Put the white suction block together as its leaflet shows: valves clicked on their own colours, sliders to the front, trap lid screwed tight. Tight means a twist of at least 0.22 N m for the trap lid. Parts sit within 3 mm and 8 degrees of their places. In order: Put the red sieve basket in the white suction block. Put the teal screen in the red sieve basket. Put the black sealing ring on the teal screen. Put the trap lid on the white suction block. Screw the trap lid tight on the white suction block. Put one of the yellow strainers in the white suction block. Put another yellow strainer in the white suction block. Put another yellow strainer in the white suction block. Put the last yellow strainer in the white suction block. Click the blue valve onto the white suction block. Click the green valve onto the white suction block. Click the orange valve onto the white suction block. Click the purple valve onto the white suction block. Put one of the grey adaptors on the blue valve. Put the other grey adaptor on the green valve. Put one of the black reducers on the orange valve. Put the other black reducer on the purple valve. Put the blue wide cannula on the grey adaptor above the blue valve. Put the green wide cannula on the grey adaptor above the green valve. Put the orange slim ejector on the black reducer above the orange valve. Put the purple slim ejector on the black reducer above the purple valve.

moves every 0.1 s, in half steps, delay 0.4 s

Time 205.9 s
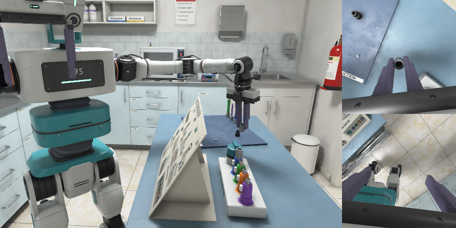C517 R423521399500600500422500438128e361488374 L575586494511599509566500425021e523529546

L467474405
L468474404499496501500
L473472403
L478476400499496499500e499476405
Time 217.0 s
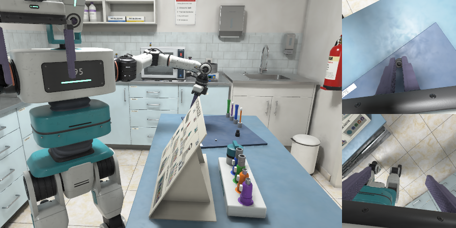C517 R423521399500600500422500438128e361488374 L531598583474596508529500596015e475522590

L525480395497474500500e546508476
L521480393499472501500e546504474
L520480392500472500500e546504471
L518482393500474500500e547506468
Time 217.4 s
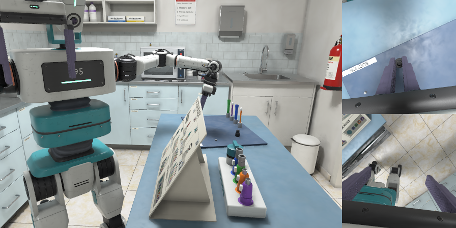C517 R423521399500600500422500438128e361488374 L538594560473596503508500600015e486524585

L517482395499474501500e547508465
L516480393497472500500e547508462
L516480393499472499500
L514480392500474500500
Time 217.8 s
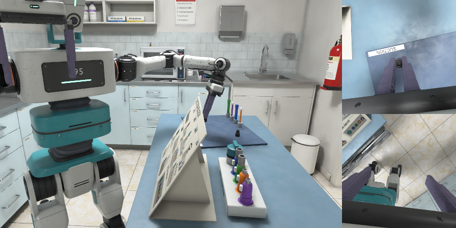C517 R423521399500600500422500438128e361488374 L542589536473596497488500599015e497525579

L513482393500474500500
L513480393499472499500
L513480393497472500500
L511480394499474501500
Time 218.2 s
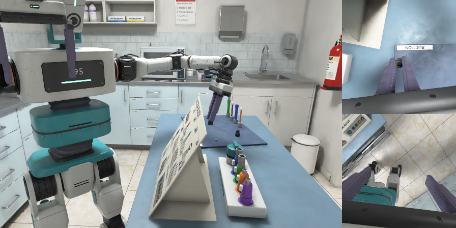C517 R423521399500600500422500438128e361488374 L546585513474596491468500595015e508526569

L510480393500474500500
L511480391499474499500
Re500498500 L511480391499474499500e530492432
L510482393499472499500
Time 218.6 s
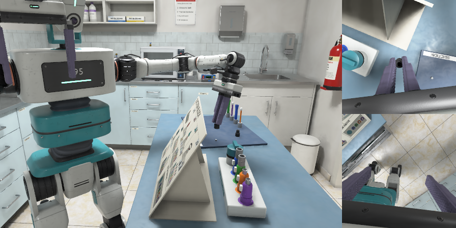C517 R423521399500600500422500438128e361488374 L549581489475596486450500586015e518527556

L511480394499472499500
L511480394499474499500
L510480393499474499500
L510482393499474499500
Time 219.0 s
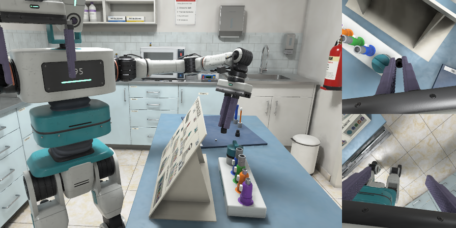C517 R423521399500600500422500438128e361488374 L551576465479596481433500574015e525526540

L513482393499474499500
L511484394499474499500
L509496407499476499500
L509508421499480499500
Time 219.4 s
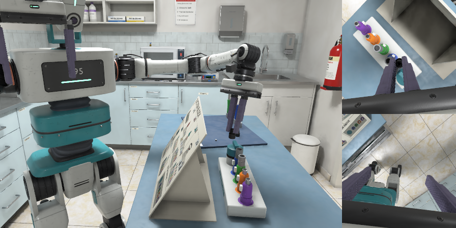C517 R423521399500600500422500438128e361488374 L554572442484596477420500559015e529525521

L508520444499486499500
L504530463500490500500
L504538480
L502542490499498499500
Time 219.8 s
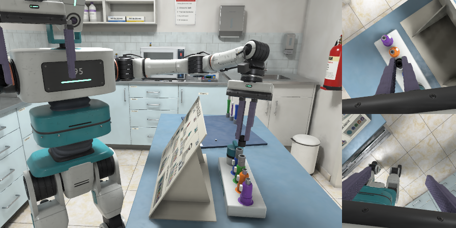C517 R423521399500600500422500438128e361488374 L556571421488596475410500544015e528523502

L500540497
L500534500
L500522500
hold
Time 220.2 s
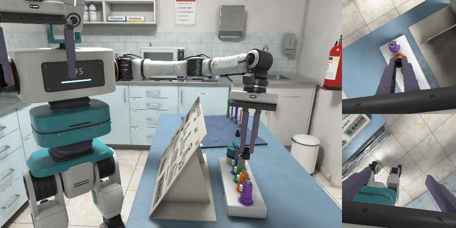C517 R423521399500600500422500438128e361488374 L556579416489596474408501540015e527526498

hold
hold
L500502500
L500506500
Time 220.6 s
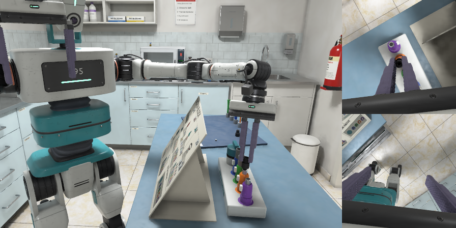C517 R423521399500600500422500438128e361488374 L556583416490596474408501540015e527528498

L500508500
L500508500
L500506500
L500506500
L500504500
L500504500
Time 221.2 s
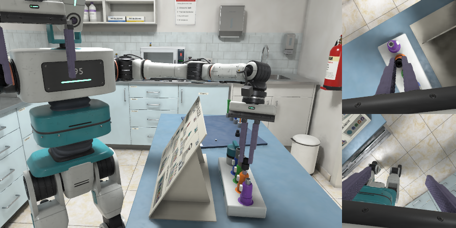C517 R423521399500600500422500438128e361488374 L556585416490596474408501540015e527529498

hold
hold
hold
L500506500
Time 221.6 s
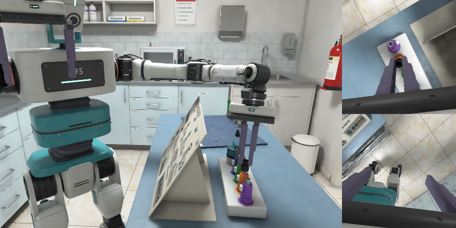C517 R423521399500600500422500438128e361488374 L556586416490596474408501540015e527529499

L500512500
L500516500
L500514500
L500508500
hold
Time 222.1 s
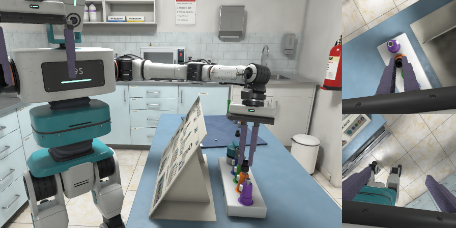C517 R423521399500600500422500438128e361488374 L556587416490596474408501540015e527530499

hold
L500504500500500500515
hold
hold
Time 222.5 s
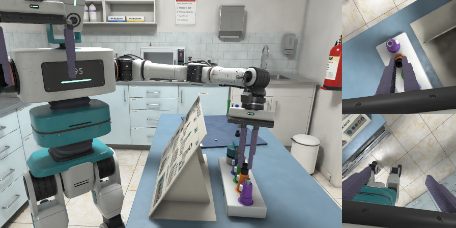C517 R422521399500600500422500438128e361488374 L556589416490596474408501540015e527530499

hold
L500496500
L500474500
L501450504
L505434526503500500500
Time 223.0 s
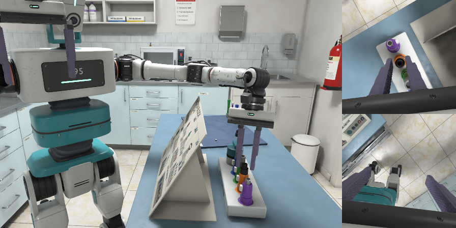C517 R423521399500600500422500438128e361488374 L556589416490596474408501540030e527531499

L512432551504502499504
L518458579507504496500
L523492599510504496500
L526512607509504498500
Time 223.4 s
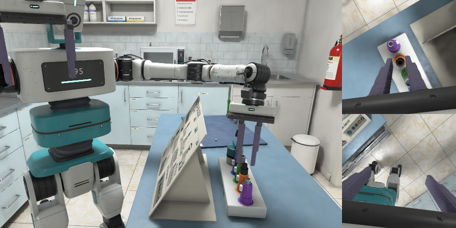C517 R423521399500600500422500438128e361488374 L557582417490596474408501540030e527527500

L526520607509504498500
L524522606510504496500
L524522603510504496500
L526522604510504496500e490500566
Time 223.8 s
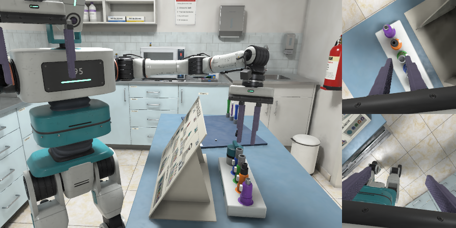C517 R423521399500600500422500438128e361488374 L561575435492597479409502542034e529525515

L524524606511504498500e486500565
L524522606510504496500e488500558
L526522604510504496500
L526520604510504496500
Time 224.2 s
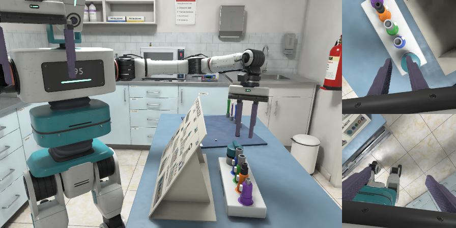C517 R423521399500600500422500438128e361488374 L566580458495599486411501545034e528526531

L524522606510504496500
L526522604509504495500
L526520604509504495500
L526520604509504495500
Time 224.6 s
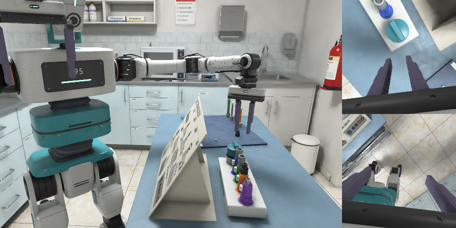C517 R423521399500600500422500438128e361488374 L572585481497600493412501548034e524527544

L526522604509504495500
L526520604510504496500
L526520604509504495500
L526522604509504495500
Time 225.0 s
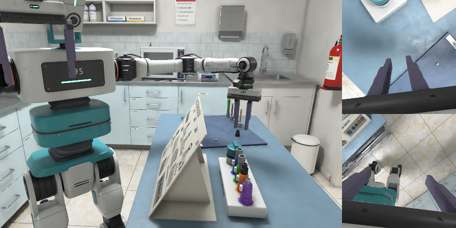C517 R423521399500600500422500438128e361488374 L577589505501600500414501550034e519527555

L523524601509504495500
L521524584509502495500
L516524564507502496500
L511526541
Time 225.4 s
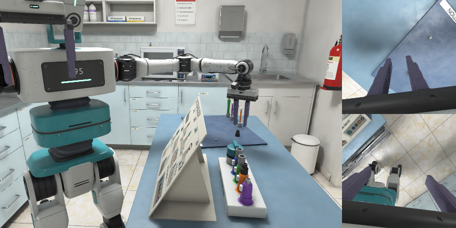C517 R423521399500600500422500438128e361488374 L582594528504600506415500553034e514527562

L506528521
L502520509501500499500
hold
hold
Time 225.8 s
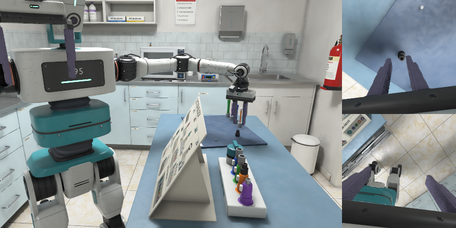C517 R423521399500600500422500438128e361488374 L586600545507599511417500555034e512527565

hold
L500514500
L499530499
L499536499
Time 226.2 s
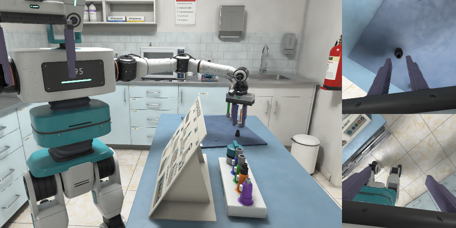C517 R423521399500600500422500438128e361488374 L587603546507599512417500555034e512527565

L499530499
L500522500
L500514500
hold
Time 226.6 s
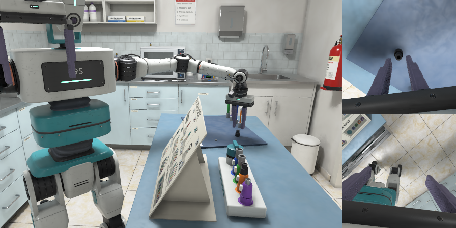C517 R423521399500600500422500438128e361488374 L587607546507599512417500555034e512528564

hold
L500500500500500500466
hold
hold
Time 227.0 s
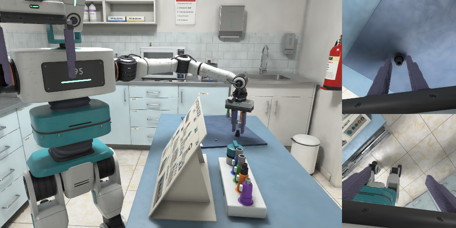C517 R423521399500600500422500438128e361488374 L587611546507599512417500555034e513528564

hold
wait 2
L500496500
L500482500
L501468501
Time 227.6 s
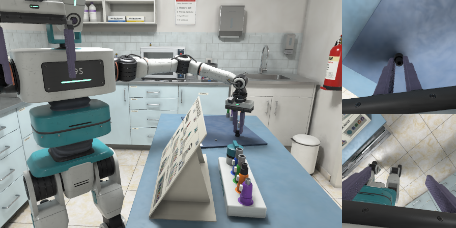C517 R423521399500600500422500438128e361488374 L587611546507599512417500555015e513528564

L499466501
L500472500
L500484500
hold
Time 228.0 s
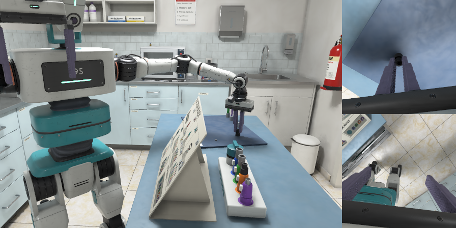C517 R423521399500600500422500438128e361488374 L587609546508599512417500555015e512527564

hold
hold
L499486479500506500500
L497474456500512500500
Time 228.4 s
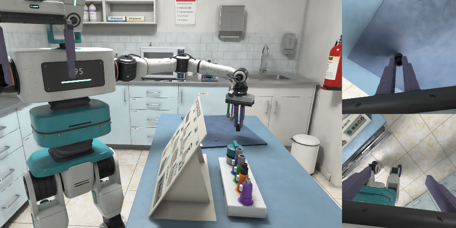C517 R423521399500600500422500438128e361488374 L587604546508599512417500555015e512527565

L499472428500518500500
L498476404500524500500
L496478392500528500500
L496480389500528500500
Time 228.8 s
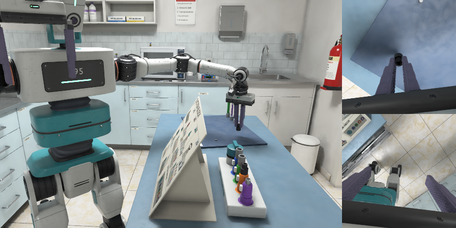C517 R423521399500600500422500438128e361488374 L586601542508599511419500559015e512527564

L497480391500528500500
Re500500500 L497480391500530500500e529496446
L496480389500530500500
L496478389500528500500
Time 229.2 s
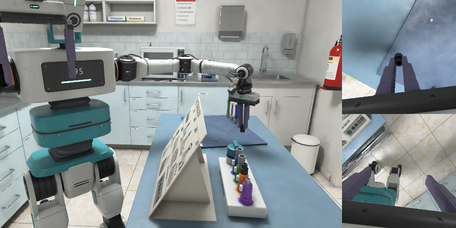C517 R423521399500600500422500438128e361488374 L586596519510599510432500574015e518528556

L494482391499528501500
L494480391497528500500
L492480391499530499500
L489480391501530499500
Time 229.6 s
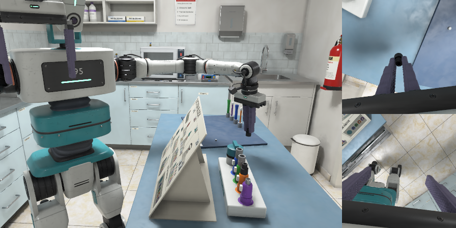C517 R423521399500600500422500438128e361488374 L585591495512599508450499587015e524528543

L489480391500530500500
L487480392499530499500
L484480392499528499500
L482478392500530500500
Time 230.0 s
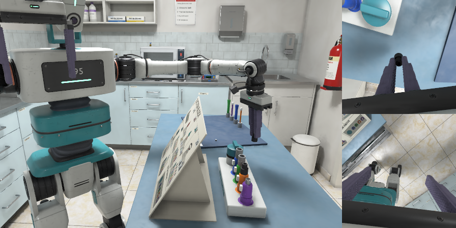C517 R423521399500600500422500438128e361488374 L583587471513599505471499596015e528527527

L476478391500530500500
L472480393499530499500
L467480397499530499500
L459480399499530499500
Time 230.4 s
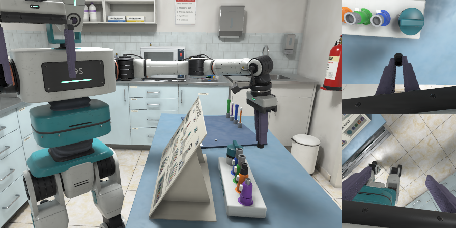C517 R423521399500600500422500438128e361488374 L580583447513599502493499600015e528525507

L446482406499530499500
L437484414499528499500
L438492427500526500500
L446502438500522500500
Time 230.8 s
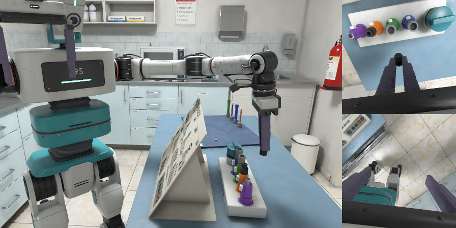C517 R423521399500600500422500438128e361488374 L573578424513599498516500599015e523522488

L461516455500516500500
L476526471500510500500
L488532487
L496534496
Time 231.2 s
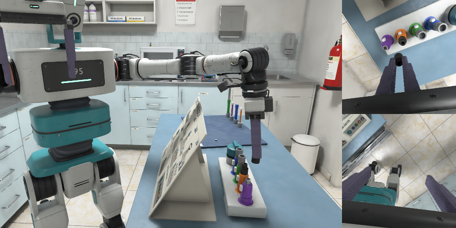C517 R422521399500600500422500438128e361488374 L560576407514599496535499593015e518521477

L500522500
hold
hold
hold
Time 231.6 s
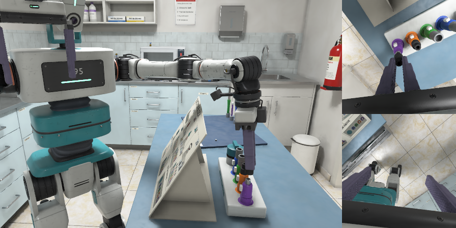C517 R423521399500600500422500438128e361488374 L556583403513599495540499592015e517524475

L500502500
L499506499
L499508499
L499506499
L500506500
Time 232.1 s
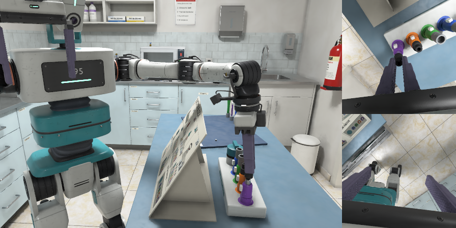C517 R423521399500600500422500438128e361488374 L556584403513599495540499592015e517525475

L500506500
hold
L500504500
hold
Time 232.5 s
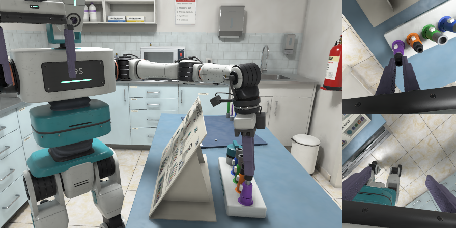C517 R423521399500600500422500438128e361488374 L556585403513599495540499592015e517525475

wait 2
L500502500
hold
L500498503
L501498504
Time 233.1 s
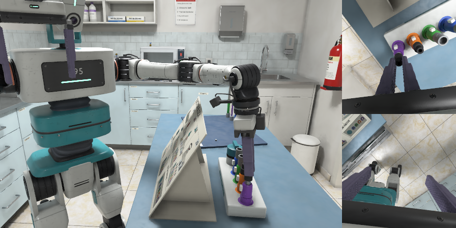C517 R423521399500600500422500438128e361488374 L556586403513599495540499592015e517526475

hold
L500502500
L499504499
hold
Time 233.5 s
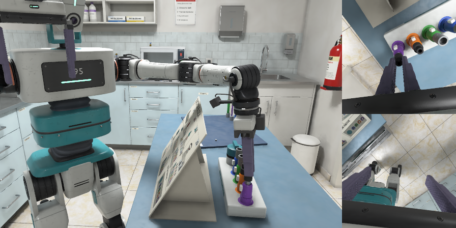C517 R423521399500600500422500438128e361488374 L556586403513599495540499592015e518526476

hold
hold
L500506500
L500512500
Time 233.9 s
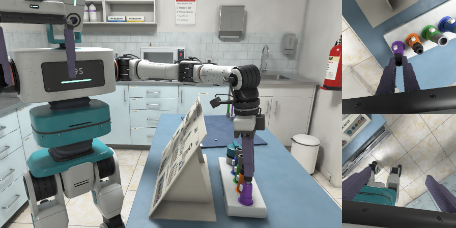C517 R423521399500600500422500438128e361488374 L556586403513599495539499592015e518526476

L500514500
L500512500
L500508500
hold
hold
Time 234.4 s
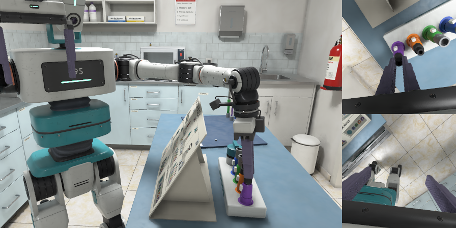C517 R423521399500600500422500438128e361488374 L556588403513599495540499592015e518527476

L501504499501500501515
hold
hold
L500504500
hold
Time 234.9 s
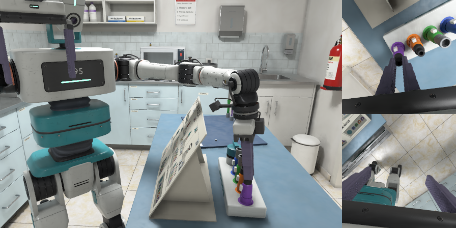C517 R422521399500600500422500438128e361488374 L556589403513599495539499592015e517527475

hold
L500494500
L500474503
L501454510500504500500
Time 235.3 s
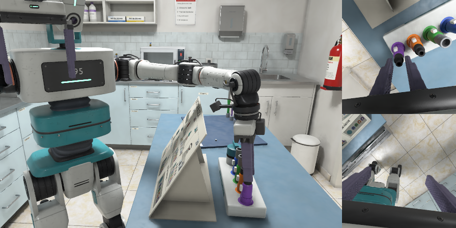C517 R423521399500600500422500438128e361488374 L556590403513599496540499592030e517527475

L505450541501514504500
L511458577503526506503
L516476600504532507500e541488598
L517494607507534510500
